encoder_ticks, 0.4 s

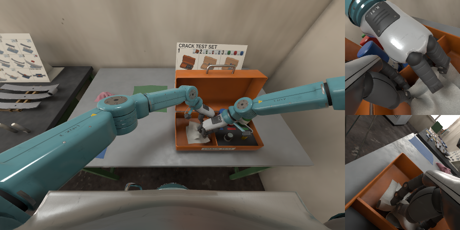R joints 103 43 -142 103 -28 20 89, 390 -170 863, 0 5 -100, 0 100 5, 0, tips 15 49 121, 29 52 124, 4 58 125. L joints 72 -12 -92 43 101 -48 -46, 455 -169 864, -7 -1 -100, 0 100 -1, 0, tips 15 -46 122, 21 -55 125, 4 -54 125. Torso joints 351. Base. Head 0 54. Camera 126 0 1397, 58 0 -81, 0 -100 0
3215,2538,437,3222,1731,2277,3060,0,15,49,121,29,52,124,4,58,125,2863,1913,1006,2541,3202,1502,1529,0,15,-46,122,21,-55,125,4,-54,125,351,0,0,2048,2049,2666

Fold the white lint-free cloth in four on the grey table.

3224,2533,438,3232,1716,2272,3086,0,19,70,110,20,38,116,5,48,120,2869,1936,1006,2574,3199,1504,1542,0,19,-70,109,20,-35,116,5,-46,120,352,0,0,2048,2049,2666
